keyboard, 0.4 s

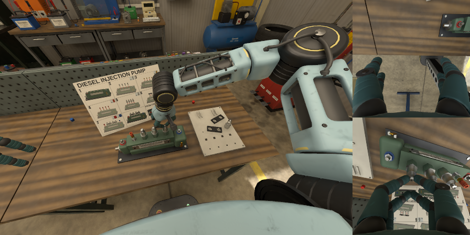R -56 417 309, -11 97 21, -88 0 -47, 5, tips 18 -10 130, 19 12 130, -19 4 128, -19 -6 128. L -444 291 94, 0 100 0, 98 0 22, 112, tips 19 66 131, 19 -66 131, -19 -66 131, -19 66 131. Base. Head -13 52. Camera 596, 0 78 62, 100 0 0

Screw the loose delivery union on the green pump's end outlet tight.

R> d13 s2 e49 x5
